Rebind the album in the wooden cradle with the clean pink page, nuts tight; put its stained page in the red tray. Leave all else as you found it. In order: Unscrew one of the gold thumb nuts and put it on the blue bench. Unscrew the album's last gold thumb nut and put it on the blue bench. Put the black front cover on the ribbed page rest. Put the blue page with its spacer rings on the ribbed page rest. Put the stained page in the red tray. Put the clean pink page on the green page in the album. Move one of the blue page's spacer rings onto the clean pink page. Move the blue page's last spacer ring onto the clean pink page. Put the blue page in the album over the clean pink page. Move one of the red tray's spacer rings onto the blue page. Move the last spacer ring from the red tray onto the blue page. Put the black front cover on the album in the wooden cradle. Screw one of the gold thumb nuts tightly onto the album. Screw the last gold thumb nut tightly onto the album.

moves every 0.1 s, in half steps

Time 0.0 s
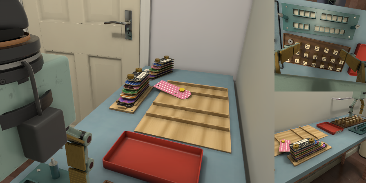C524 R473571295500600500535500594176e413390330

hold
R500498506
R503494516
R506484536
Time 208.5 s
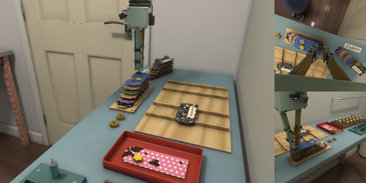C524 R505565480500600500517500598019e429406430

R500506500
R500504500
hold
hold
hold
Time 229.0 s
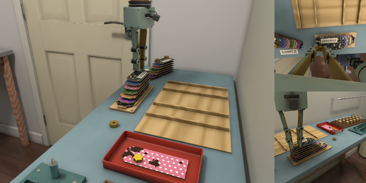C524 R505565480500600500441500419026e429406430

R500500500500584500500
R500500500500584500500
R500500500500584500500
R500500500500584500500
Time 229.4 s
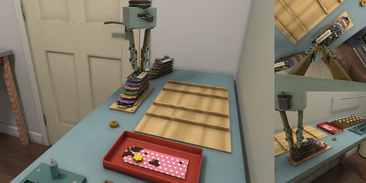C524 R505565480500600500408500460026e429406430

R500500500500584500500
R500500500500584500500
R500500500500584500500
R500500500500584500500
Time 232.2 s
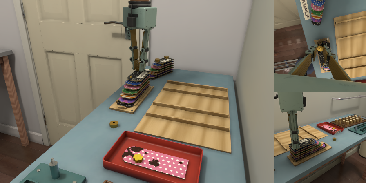C524 R505566480500600500577500437026e429406430

R500500500500508500500
hold
hold
R500500500500500500512
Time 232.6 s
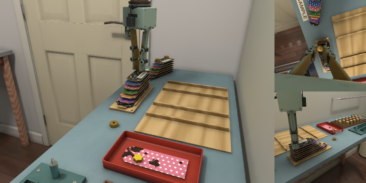C524 R505566480500600500572500431026e429406430

hold
hold
hold
hold
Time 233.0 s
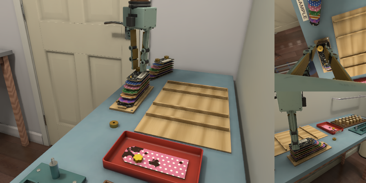C524 R505566480500600500572500431038e429406430

R500500500500480500500
R500500500500446500500
R500500500500422500500
R500500500500416500500
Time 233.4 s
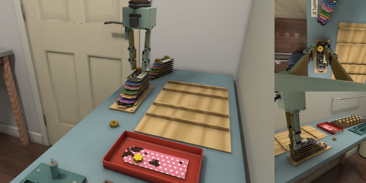C524 R505566480500600500593500464038e429406430

R500500500500416500500
R500500500500416500500
R500500500500416500500
R500500500500416500500
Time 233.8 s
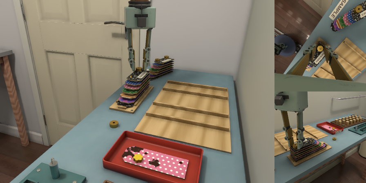C524 R505566480500600500597500524038e429406429

R500500500500416500500
R500500500500416500500
R500500500500416500500
R500500500500416500500
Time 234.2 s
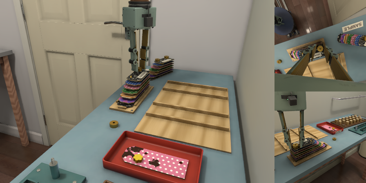C524 R505566480500600500566500575038e429406429

R500500500500416500500
R500500500500416500500
R500500500500416500500
R500500500500416500500
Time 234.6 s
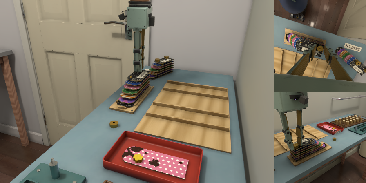C524 R505566480500600501512500599038e429406429

R500500500500416500500
R500500500500416500500
R500500500500416500500
R500500500500416500500
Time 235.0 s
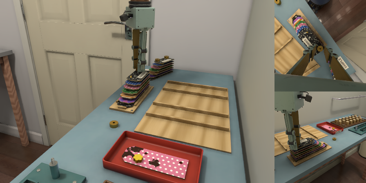C524 R505566480500600500453499588038e429406429

R500500500499416498500
R500500500499416498500
R500500500500416500500
R500500500500416500500
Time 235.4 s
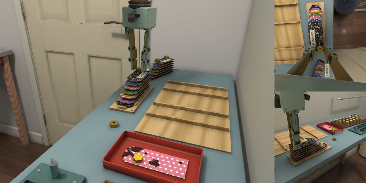C524 R505566480500600500411500546038e429406429

R500500500500416500500
R500500500500416500500
R500500500500416500500
R500500500500416500500
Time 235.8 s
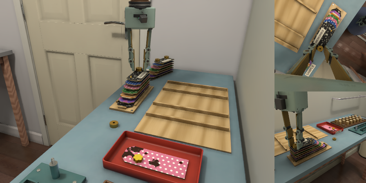C524 R505566480500600500400500494038e429406429

R500500500500414500500
R500500500500414500500
R500500500500416500500
R500500500500416500500
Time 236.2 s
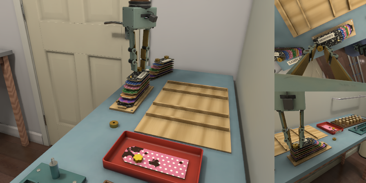C524 R505566480500600500422500438038e429406429

R500500500500416500500
R500500500500416500500
R500500500500416500500
R501500502500416500500
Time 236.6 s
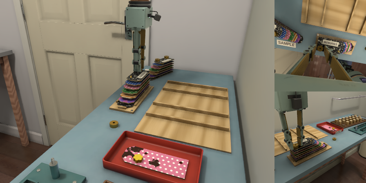C524 R505566480500600500478500402038e429406430

R500500500500416500500
R500500500500416500500
R500500500500426500500
R500500500500456500500
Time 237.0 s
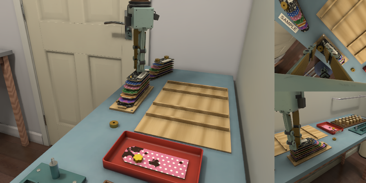C524 R505566480500600500533500406038e429406430

hold
R500500500
R501502502500502500479
hold
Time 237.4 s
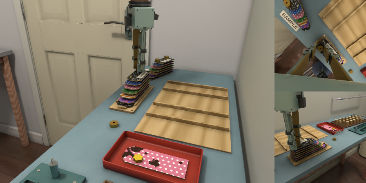C524 R505566480500600500535500406038e429406430

R500500500
hold
hold
hold
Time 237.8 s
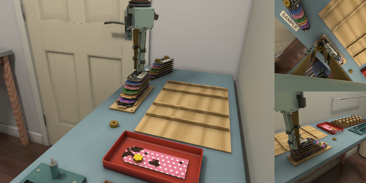C524 R505566480500600500534500406027e429406430

R500500500500510500500
R500500500500540500500
R500500500500568500500
R500500500500582500500
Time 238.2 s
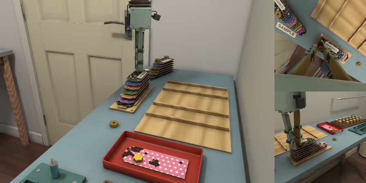C524 R505566480500600500502500400027e429406430

R500500500500584500500
R500500500500584500500
R500500500500584500500
R500500500500586500500
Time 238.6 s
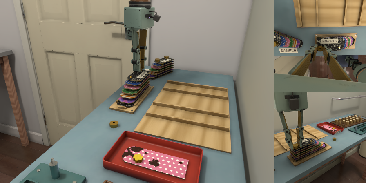C524 R505566480500600500445500417027e429406430

R500500500500584500500
R500500500500584500500
R500500500500584500500
R500500500500584500500
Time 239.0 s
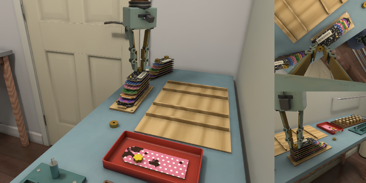C524 R505566480500600500410500456027e429406429

R500500500500584500500
R500500500500584500500
R500500500498584501500
R500500500498584501500
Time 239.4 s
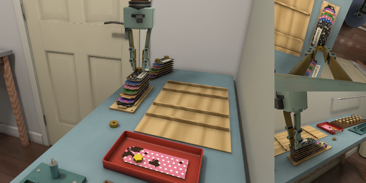C524 R505566480500600500403500523027e429406430

R500500500500584500500
R500500500500586500500
R500500500500586500500
R500500500498584501500
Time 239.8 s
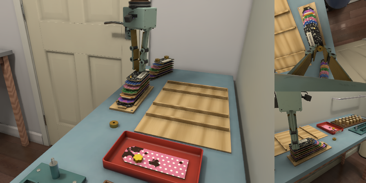C524 R505566480500600500434500575027e429406430

R500500500500584500500
R500500500500584500500
R500500500500584500500
R500500500500584500500
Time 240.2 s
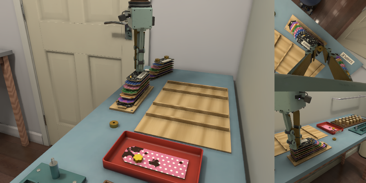C524 R505566480500600500480500598027e429406430

R500500500500584500500
R500500500500584500500
R500500500500584500500
R500500500500584500500
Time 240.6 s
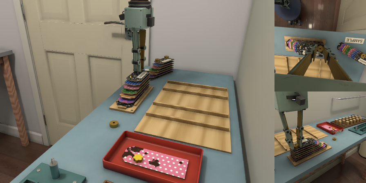C524 R505566480500600500547500588027e429406430

R500500500500584500500
R500500500500584500500
R500500500500584500500
R500500500500584500500
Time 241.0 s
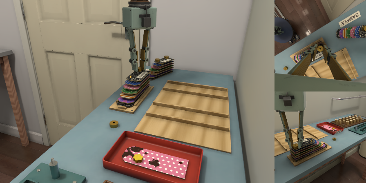C524 R505566480500600500589500546027e429406430

R500500500500584500500
R500500500500584500500
R500500500500584500500
R500500500500584500500
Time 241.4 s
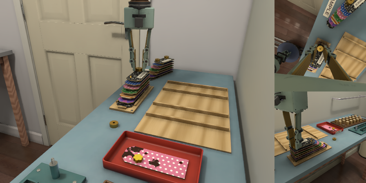C524 R505566480500600500599500488027e429406430

R500500500500584500500
R500500500500586500500
R500500500500582500500
R500500500500556500500
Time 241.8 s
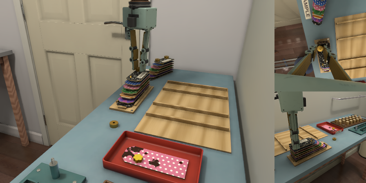C524 R505566480500600500576500435027e429406430

R500500500500524500500
R500500500500506500500
hold
hold
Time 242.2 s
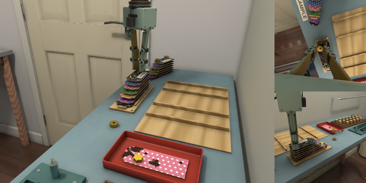C524 R505566480500600500572500431027e429406430

R500500500500500500510
hold
hold
hold
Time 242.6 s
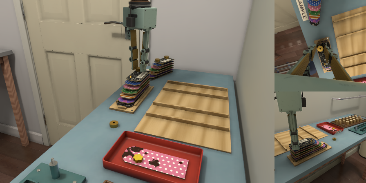C524 R505566480500600500572500431038e429406430

R500500500500496500500
R500500500500472500500
R500500500500440500500
R500500500500420500500
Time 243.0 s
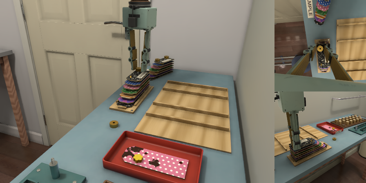C524 R505566480500600500588500453038e429406430

R500500500500416500500
R500500500500416500500
R500500500500416500500
R500500500500416500500
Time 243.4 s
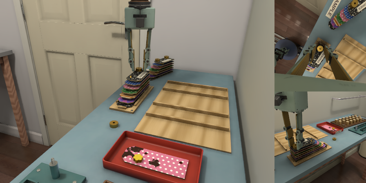C524 R505566480500600500599500512038e429406430

R500500500500416500500
R500500500500416500500
R500500500500416500500
R500500500500416500500
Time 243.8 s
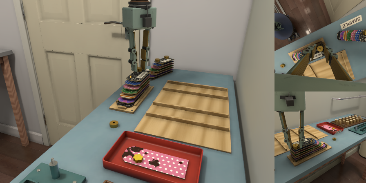C524 R505566480500600500575500566038e429406430

R500500500500416500500
R500500500500416500500
R500500500500416500500
R500500500500416500500
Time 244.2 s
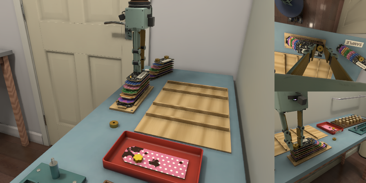C524 R505566480500600500524500597038e429406430

R500500500498416501500
R500500500498416501500
R500500500500416500500
R500500500500416500500
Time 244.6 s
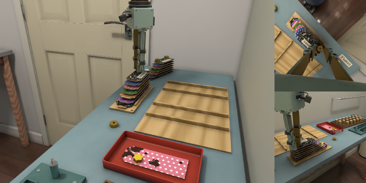C524 R505566480500600500464500593038e429406430

R500498500500416500500
R501500502500414500500
R500500500500414500500
R500500500500416500500
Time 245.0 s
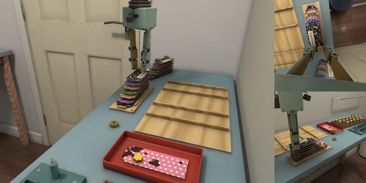C524 R505566480500600500417500555038e429406430

R500500500500416500500
R500500500500416500500
R500500500500416500500
R500500500500416500500
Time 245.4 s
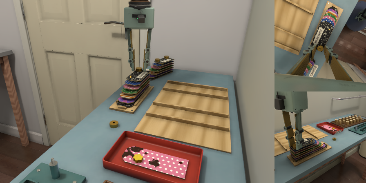C524 R505566480500600500400500506038e429406430

R500500500500416500500
R500500500500416500500
R500500500500416500500
R500500500500416500500
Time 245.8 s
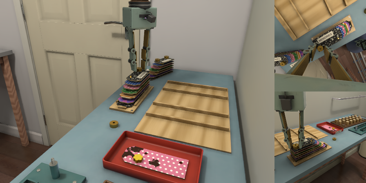C524 R505566480500600500419500442038e429406430

R500500500500416500500
R500500500500416500500
R500500500500416500500
R500500500500416500500
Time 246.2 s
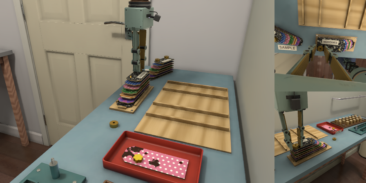C524 R505566480500600500467500406038e429406430

R500500500500416500500
R500500500500416500500
R500500500500416500500
R500500500500432500500
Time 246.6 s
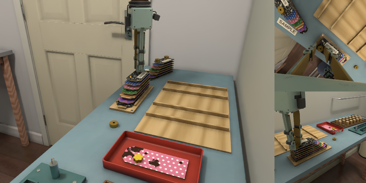C524 R505566480500600500526500403038e429406430

R500500500500464500500
R500500500500490500500
hold
R500500500500500500479
R500500500
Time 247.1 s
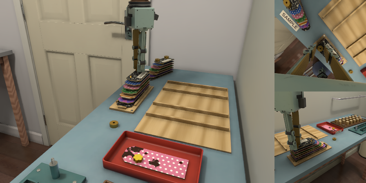C524 R505566480500600500535500406038e429406430

hold
hold
hold
hold
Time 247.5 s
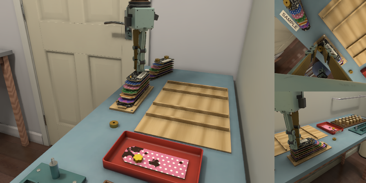C524 R505566480500600500535500406027e429406430

R500500500500516500500
R500500500500548500500
R500500500500574500500
R500500500500582500500
